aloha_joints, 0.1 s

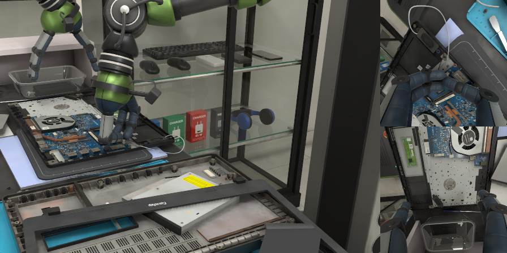R joints 4 46 30 -3 -116 -4, 629 -261 98, 0 0 -100, 100 0 0, 126, tips 0 -75 146, 12 74 147, -12 74 147. L joints -21 31 44 -22 -62 -110, 612 13 22, -17 -22 -96, 75 61 -27, 0, tips 0 7 129, 12 -6 131, -12 -5 130. Torso joints 686. Camera 932 788 378, -49 -79 -37, -86 51 3
[-0.371, 0.549, 0.774, -0.383, -1.084, -1.916, 0.00, 0.000, 0.007, 0.129, 0.012, -0.006, 0.131, -0.012, -0.005, 0.130, 0.065, 0.799, 0.527, -0.046, -2.022, -0.070, 1.00, 0.000, -0.075, 0.146, 0.012, 0.074, 0.147, -0.012, 0.074, 0.147, 0.686]

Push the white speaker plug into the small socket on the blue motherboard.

[-0.371, 0.548, 0.776, -0.383, -1.085, -1.916, 0.00, 0.000, 0.007, 0.129, 0.012, -0.004, 0.130, -0.012, -0.005, 0.130, 0.065, 0.799, 0.528, -0.046, -2.023, -0.070, 1.00, 0.000, -0.075, 0.146, 0.012, 0.074, 0.147, -0.012, 0.074, 0.147, 0.686]
